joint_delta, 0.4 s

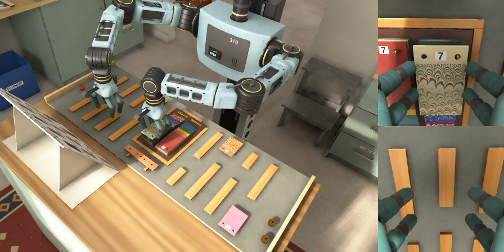R joints 108 38 -111 79 106 -83 128, 554 -218 91, 0 0 -100, 0 -100 0, 62, tips 18 -39 131, 19 39 131, -19 39 131, -19 -39 131. L joints 89 6 -89 72 -91 91 -23, 494 -34 61, 0 0 -100, 1 -100 0, 53, tips 19 34 131, 19 -35 131, -19 -35 131, -19 34 131. Torso joints 655. Base. Camera 1044 506 862, -57 -40 -71, -63 78 6

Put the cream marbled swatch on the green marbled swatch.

R500500500500500500500501t500500500i500500500m500500500r500500500 L497500498502498497496485t500492499i500514498m500514498r500487498 B500500500
